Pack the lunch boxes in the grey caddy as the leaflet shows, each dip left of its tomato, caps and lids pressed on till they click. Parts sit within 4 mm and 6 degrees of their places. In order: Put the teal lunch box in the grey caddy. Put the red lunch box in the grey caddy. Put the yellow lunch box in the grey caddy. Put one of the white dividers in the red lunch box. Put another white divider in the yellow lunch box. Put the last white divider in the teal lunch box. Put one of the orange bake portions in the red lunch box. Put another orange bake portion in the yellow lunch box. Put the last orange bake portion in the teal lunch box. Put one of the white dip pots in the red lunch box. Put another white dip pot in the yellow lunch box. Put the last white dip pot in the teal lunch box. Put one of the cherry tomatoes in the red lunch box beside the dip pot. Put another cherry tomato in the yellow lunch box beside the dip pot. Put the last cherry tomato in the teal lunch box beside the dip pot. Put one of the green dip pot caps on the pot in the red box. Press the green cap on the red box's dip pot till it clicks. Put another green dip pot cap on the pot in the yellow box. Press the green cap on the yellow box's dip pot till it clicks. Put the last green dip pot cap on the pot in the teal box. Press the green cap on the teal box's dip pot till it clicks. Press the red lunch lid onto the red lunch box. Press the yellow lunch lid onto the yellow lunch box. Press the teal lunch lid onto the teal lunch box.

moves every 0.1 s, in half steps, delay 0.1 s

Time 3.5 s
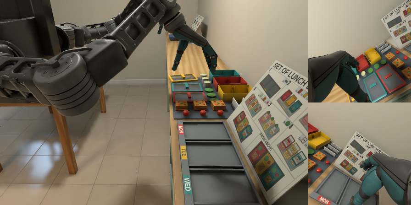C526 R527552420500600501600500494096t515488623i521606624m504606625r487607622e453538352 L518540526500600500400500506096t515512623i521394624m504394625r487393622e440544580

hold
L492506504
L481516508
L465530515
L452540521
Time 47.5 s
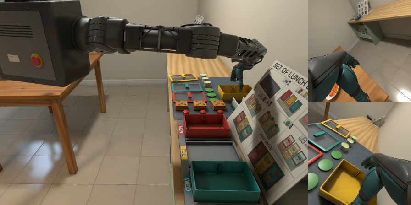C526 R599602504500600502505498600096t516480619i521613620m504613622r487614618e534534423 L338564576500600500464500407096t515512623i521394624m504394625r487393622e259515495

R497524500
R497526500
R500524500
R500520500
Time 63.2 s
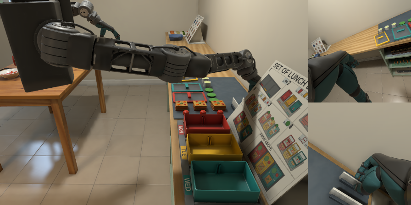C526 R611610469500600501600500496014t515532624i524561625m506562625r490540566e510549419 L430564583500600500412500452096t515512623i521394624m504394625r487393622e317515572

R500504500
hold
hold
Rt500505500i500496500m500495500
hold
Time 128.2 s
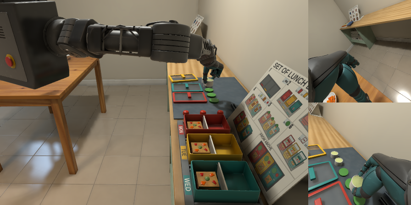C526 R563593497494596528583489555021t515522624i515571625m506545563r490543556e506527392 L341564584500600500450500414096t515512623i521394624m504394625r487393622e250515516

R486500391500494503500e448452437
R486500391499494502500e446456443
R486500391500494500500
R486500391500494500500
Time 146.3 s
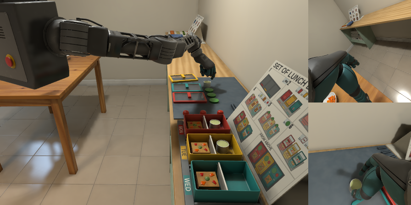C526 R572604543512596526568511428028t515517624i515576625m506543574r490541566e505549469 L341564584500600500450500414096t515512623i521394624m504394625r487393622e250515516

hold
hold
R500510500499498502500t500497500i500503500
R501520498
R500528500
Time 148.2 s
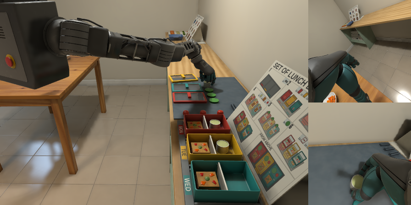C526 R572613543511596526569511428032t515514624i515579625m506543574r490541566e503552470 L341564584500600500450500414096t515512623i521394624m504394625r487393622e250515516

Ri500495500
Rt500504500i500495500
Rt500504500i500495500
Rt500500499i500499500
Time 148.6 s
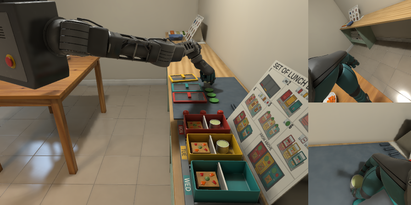C526 R572613543511596526569511428023t515520625i515574625m506543574r490541566e503552470 L341564584500600500450500414096t515512623i521394624m504394625r487393622e250515516

Rt500504499i500496499m500500499r500500499
Rt501508498i501492498m500500497r500500497
R502490501
R502472501t501509499m500500497r500500497
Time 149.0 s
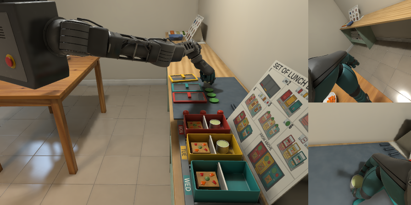C526 R572613543511596526569511428022t515521624i515572625m506543573r490541565e503552470 L341564584500600500450500414096t515512623i521394624m504394625r487393622e250515516

R501450496t500508499i501493499m500500497r500500497
R499434486m500500497e524472470
R496434463m500500497r500501497
R493442430
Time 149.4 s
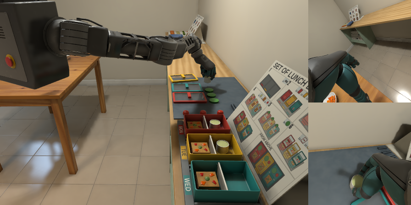C526 R572603542511596526569511428021t515522624i515572625m506543569r490541561e506548467 L341564584500600500450500414096t515512623i521394624m504394625r487393622e250515516

R490460404m500500497r500501497
R487478392500502500500
R487488389m500500497r500501498
R487496389e512478384
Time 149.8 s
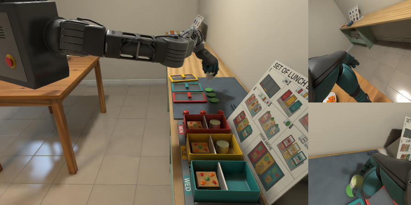C526 R570594524512596526568511428021t515522624i515572625m507543566r490542558e514546444 L341564584500600500450500414096t515512623i521394624m504394625r487393622e250515516

R488500387
R488502387m500501499r500501499
R489500390499502502500
R489500390
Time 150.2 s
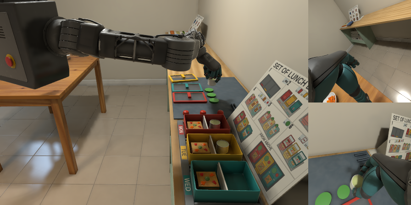C526 R567593499513596526568511428021t515522624i515572625m507544564r490543556e514541419 L341564584500600500449500414096t515512623i521394624m504394625r487393622e250515516

R489500390
R488500387
R488500387
R489500390
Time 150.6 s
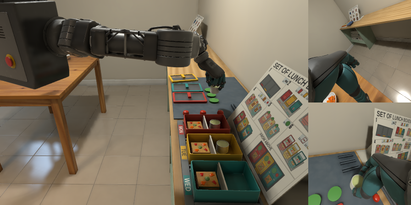C526 R564593476513596526568510427021t515522624i515572625m506544563r490543556e509531398 L341564584500600500450500414096t515512623i521394624m504394625r487393622e250515516

R489500390499502502500e446450420
R487500389
R487500389
R488500387
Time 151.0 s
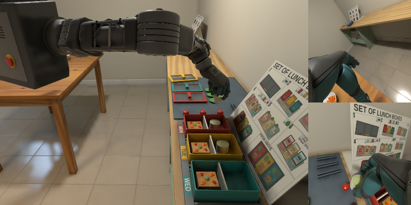C526 R561593452513596525567510426021t515522624i515572625m506544563r490543556e497519381 L341564584500600500450500414096t515512623i521394624m504394625r487393622e250515516

R489500390
R489500390502502501500
R489500390
R487500389e429470463
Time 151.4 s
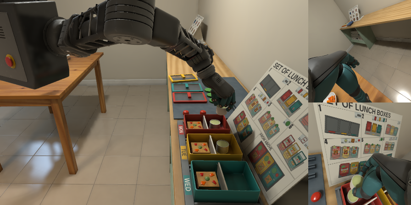C526 R558593428513596525567511426021t515522624i515572625m506544563r490543556e482508370 L341564584500600500450500414096t515512623i521394624m504394625r487393622e250515516

R487500389e431478467
R489500390
R489500390499502502500
R489500390
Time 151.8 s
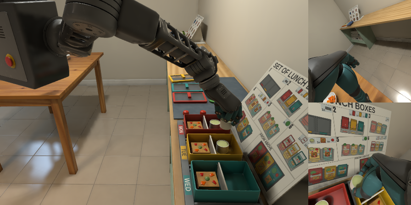C526 R555593404513596526566511426021t515522624i515572625m506544563r490543556e467503363 L341564584500600500450500414096t515512623i521394624m504394625r487393622e250515516

R489502390
R489504390
R488510400
R490516414
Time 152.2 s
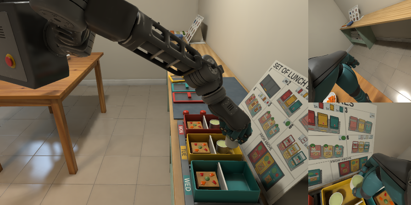C526 R553594380513596525566511425021t515522624i515572625m506544563r490543556e456499360 L341564584500600500450500414096t515512623i521394624m504394625r487393622e250515516

R493522435
R496524458498502499500
R498520477
hold
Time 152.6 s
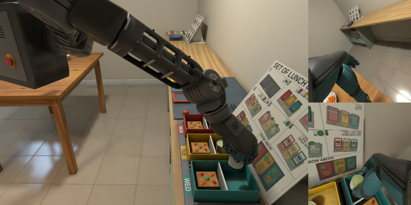C526 R551598365514596525565510425021t515522624i515572625m506544563r490543556e453499359 L341564584500600500450500414096t515512623i521394624m504394625r487393622e250515516

hold
hold
R500512500500500503500e503510497
R498524499
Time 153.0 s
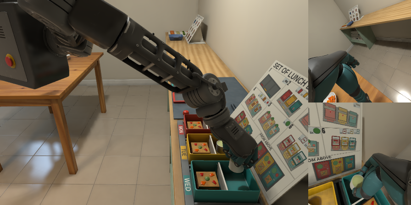C526 R551599364514596525565510425021t515522624i515572625m506544563r490543556e454500359 L341564584500600500450500414096t515512623i521394624m504394625r487393622e250515516

R500532500
R502534501
R500536500
R500534500
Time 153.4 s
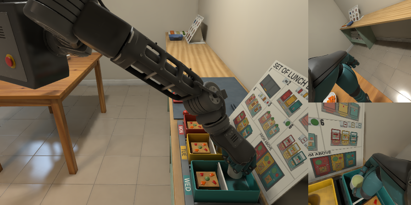C526 R551606364513596525565511425021t515522624i515572625m506544563r490543556e456504358 L341564584500600500450500414096t515512623i521394624m504394625r487393622e250515516

R500528500
R500520500
R500510500
hold
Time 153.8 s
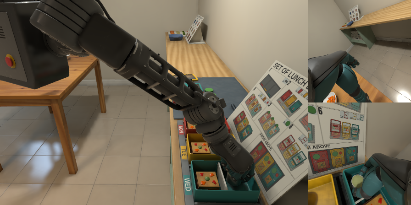C526 R551612364513596525565511425021t515522624i515572625m506544563r490543556e458508357 L341564584500600500450500414096t515512623i521394624m504394625r487393622e250515516

hold
R499500502t501506499i500494499
Rt500502500i500498500
Rt500499500i500501500
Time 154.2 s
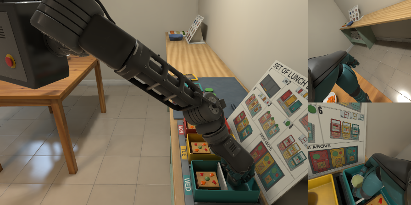C526 R551612364513596525565511425021t515522624i515572625m506544563r490543556e458508357 L341564584500600500450500414096t515512623i521394624m504394625r487393622e250515516

R500498500t500497500i501503500
R500484500t500497500i500503500
R500466503
R503452513497498500500m500499504r500498503
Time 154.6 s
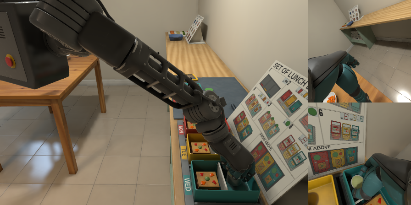C526 R551610364513596525565511425026t515518624i515575625m506544563r490543556e457507357 L341564584500600500450500414096t515512623i521394624m504394625r487393622e250515516

R504446529494496501500t500499500i500501500m500500506r500499505
R511462563492494501500m500500506r500499505
R516484595489494501500m500500506r500499505
R520498612487492500500m500500505r500499505
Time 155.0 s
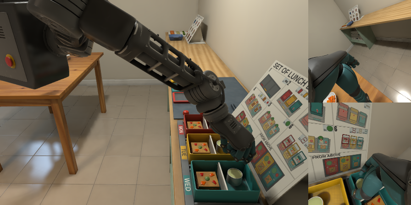C526 R552601374511597520567507426027t515518624i515576625m506544569r490542561e457502359 L341564584500600500450500414096t515512623i521394624m504394625r487393622e250515516

R520500614486490499500r500499504
R519500613484490500500
R519500613484490500500m500500501
R520500614484490500500
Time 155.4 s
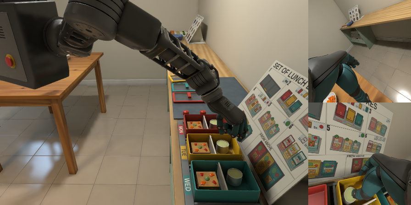C526 R557601398510599510572500431027t515517624i515576625m506544574r490541565e470504363 L341564584500600500450500414096t515512623i521394624m504394625r487393622e250515516

R519500613484490500500
R519500613484490500500
R519500613483490502500
R519500613483490502500
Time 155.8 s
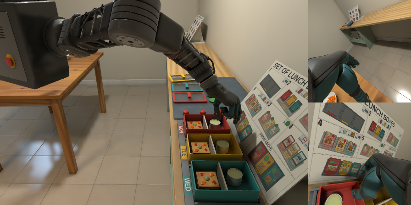C526 R561601422509600499577492437027t515517624i515576625m506544574r490541565e486511372 L341564584500600500450500414096t515512623i521394624m504394625r487393622e250515517

R519500613484492500500
R517500612486492499500
R517504609486492499500
R517514594487492500500
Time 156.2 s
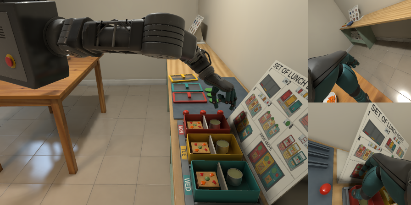C526 R565600446509599488581486443027t515517624i515576625m506544574r490541565e502523387 L341564584500600500450500414096t515512623i521394624m504394625r487393622e250515516

R512526574490494500500
R506532546493496499500
R504532524496496499500
R502520507
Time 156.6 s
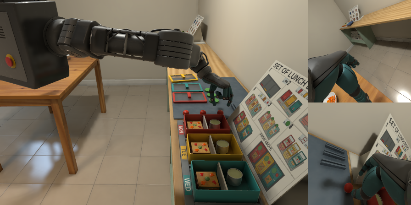C526 R567606460509598481583482448027t515517624i515576625m506544574r490541565e510534401 L341564584500600500450500414096t515512623i521394624m504394625r487393622e250515516

hold
R500502500
hold
hold
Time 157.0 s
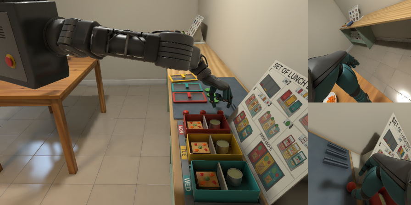C526 R568608460510598481584482448027t515517624i515576625m506544574r490541565e510536402 L341564584500600500450500414096t515512623i521394624m504394625r487393622e250515516

hold
R500508500t500503500i500498500
R500518500t500507499i500494499m500500498r500500499
R500528500499500502500t500502500i500498500m499500500r500500501
R500530500t500505500i500495500m500500499r500500499
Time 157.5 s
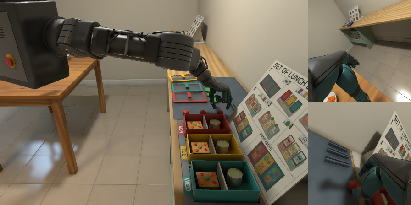C526 R568611460509598481584482448021t515522624i515572625m506544573r490541565e510536402 L341564584500600500450500414096t515512623i521394624m504394625r487393622e250515516

R500526500t500500501i500499500m500500501r500500501
R498520499t500498500i500501500
Rt500497500
hold
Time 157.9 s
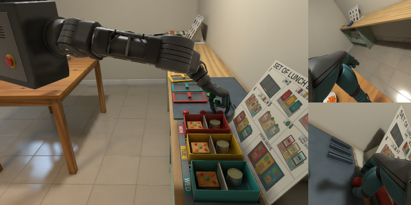C526 R567616460509598480584482448022t515521624i515572625m506544574r490541566e511538404 L341564584500600500450500414096t515512623i521394624m504394625r487393622e250515516

R500500500
hold
Rt500505500i500496500
hold
Rt500505500
Rt500504500i500497500
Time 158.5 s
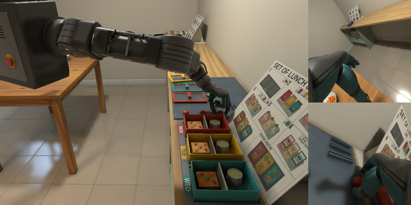C526 R567616460509598480584482448018t515524624i516571625m506544574r490541566e511538404 L341564584500600500450500414096t515512623i521394624m504394625r487393622e250515516

Rt500504500i500497500
Rt500504500i500496500
Rt500504500
Rt500501500i500499500
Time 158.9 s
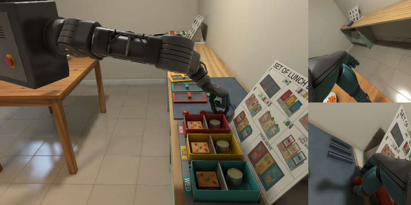C526 R567616460509598480584482448013t515528624i516568625m506544574r490541566e511538404 L341564584500600500450500414096t515512623i521394624m504394625r487393622e250515516

Rt500504499i500495499m500500498r500500498
Rm500500497r500500497
R500498500t500506499i500494499m500500497
R500484500m500500497r500500497
